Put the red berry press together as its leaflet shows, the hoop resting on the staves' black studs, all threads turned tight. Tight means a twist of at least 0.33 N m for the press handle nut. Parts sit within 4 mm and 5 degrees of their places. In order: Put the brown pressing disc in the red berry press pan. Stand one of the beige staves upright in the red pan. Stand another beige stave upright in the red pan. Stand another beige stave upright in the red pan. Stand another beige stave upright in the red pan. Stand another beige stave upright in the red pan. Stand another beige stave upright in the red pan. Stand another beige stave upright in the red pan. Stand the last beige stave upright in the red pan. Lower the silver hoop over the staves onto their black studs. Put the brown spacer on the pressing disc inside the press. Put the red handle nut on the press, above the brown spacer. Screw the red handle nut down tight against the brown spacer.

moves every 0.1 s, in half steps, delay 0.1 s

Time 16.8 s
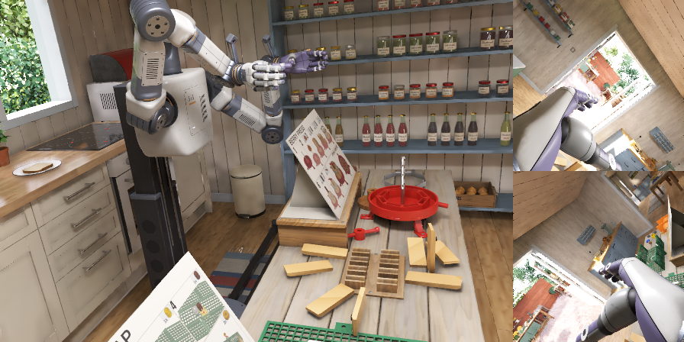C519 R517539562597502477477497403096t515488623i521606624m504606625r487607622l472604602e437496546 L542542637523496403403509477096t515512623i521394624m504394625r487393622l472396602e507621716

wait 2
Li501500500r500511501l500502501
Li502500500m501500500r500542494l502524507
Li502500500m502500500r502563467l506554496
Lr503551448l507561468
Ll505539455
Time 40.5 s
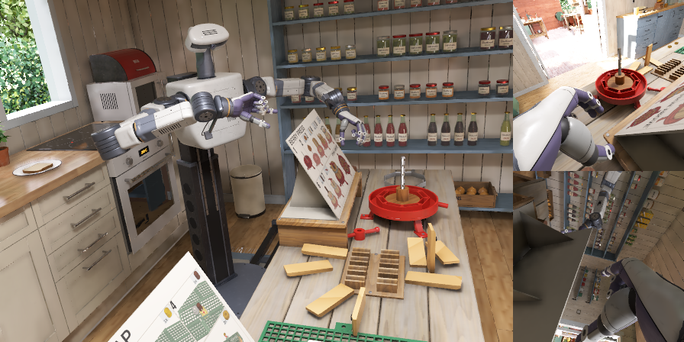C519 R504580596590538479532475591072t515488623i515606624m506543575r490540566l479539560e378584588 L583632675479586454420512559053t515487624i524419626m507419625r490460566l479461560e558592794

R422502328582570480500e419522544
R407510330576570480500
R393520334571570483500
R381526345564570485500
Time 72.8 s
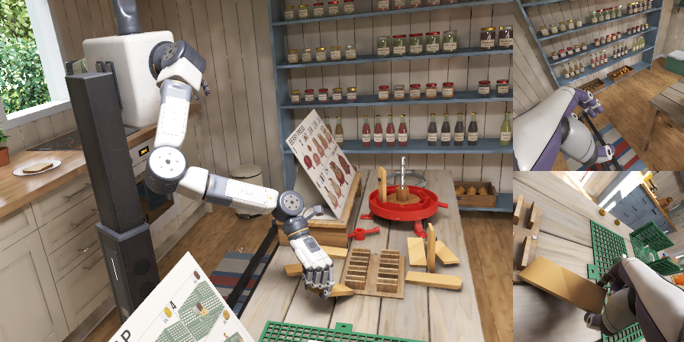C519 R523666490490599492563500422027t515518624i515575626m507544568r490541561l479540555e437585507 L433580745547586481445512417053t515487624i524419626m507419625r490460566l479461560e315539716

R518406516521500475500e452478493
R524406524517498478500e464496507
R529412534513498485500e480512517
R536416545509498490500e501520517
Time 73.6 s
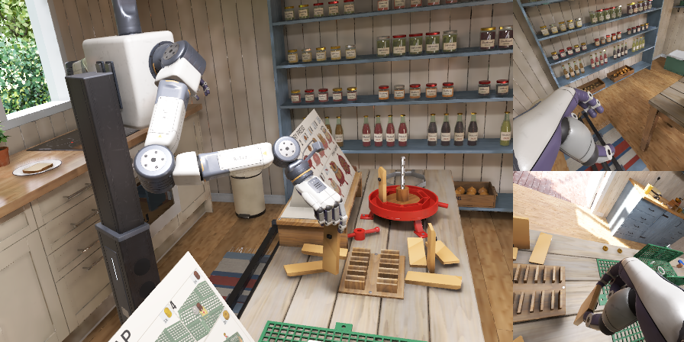C519 R537631508511599509565500424027t516518625i515575626m507544568r490541560l478540554e432583507 L433580745547586481445512417053t515487624i524419626m507419625r490460566l479461560e315539716

R559444578500496500500e583506495
R561446580500496500500e590506499
R562452583500496500500e597506506
R562456583500496500500e601502513
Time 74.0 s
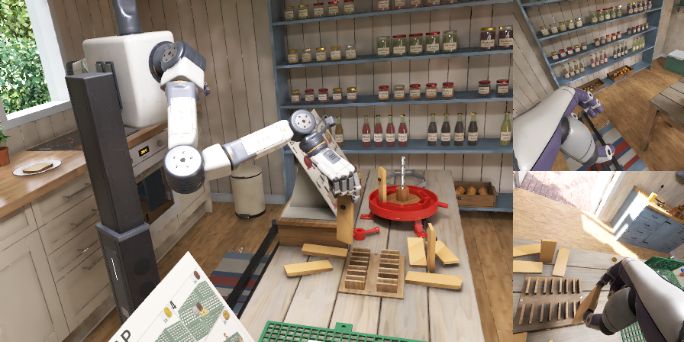C519 R550619524511599509567500426027t516518625i515575626m507544568r490541560l478540554e449585506 L433580745547586481445512417053t515487624i524419626m507419625r490460566l479461560e315540716

R564462583500494500500e601498519
R565468586500494500500e603494524
R566476588e604492531
R566484588502496501500t499505499e599490538
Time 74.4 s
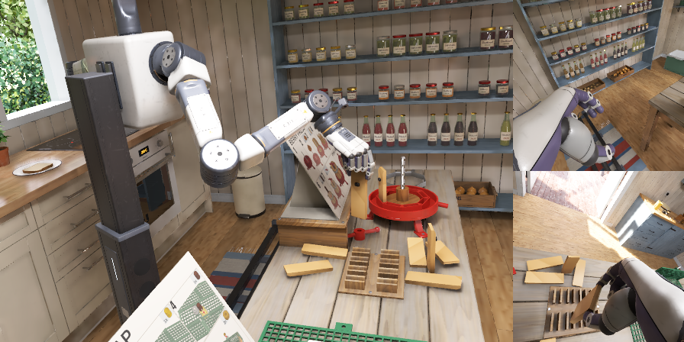C519 R563612542510599509570500428027t516518625i515575626m507544568r490541560l478540554e470585510 L433580745547586481445512417053t515487624i524419626m507419625r490460566l479461560e315540716

R568492589502494501500
R566500588500494500500
R566508588500496500500
R566512590500496500500
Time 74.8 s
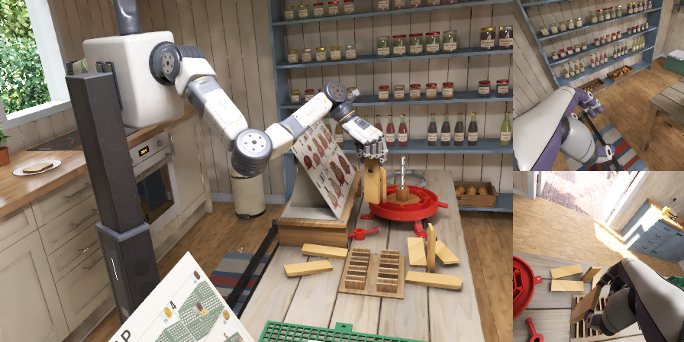C519 R577611561509599510572500431027t515518624i515575626m507544568r490541560l478540554e490583520 L433580745547586481445512417053t515487624i524419626m507419625r490460566l479461560e315540716

R566516588501496498500
R563520585501496498500
R557526579503496499500
R551528571503496499500
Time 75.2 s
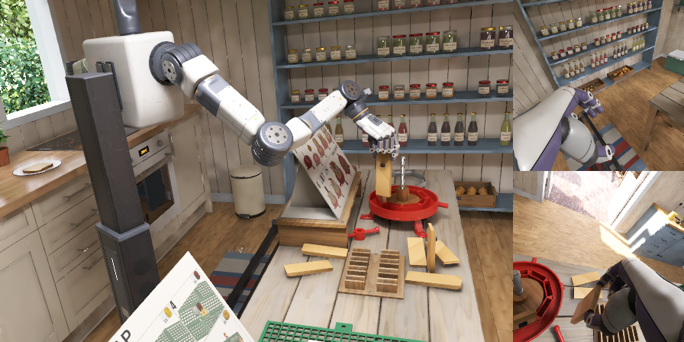C519 R591615579509599510574500432027t515518624i515575626m507544568r490541560l478540554e503584536 L433580745547586481445512417053t515487624i524419626m507419625r490460566l479461560e315540716

R541534557500496500500
R530536543e517500547
R521534528501498498500
R512528516
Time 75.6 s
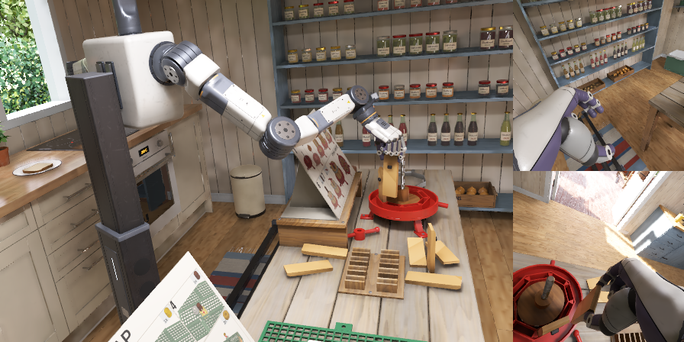C519 R599622590509599510575500434027t515518624i515575626m507544568r490541560l478540554e509584550 L433580746547586481445512417053t515487624i524419626m507419625r490460566l479461560e315540716

R505524506
R501518503
R500510500
hold
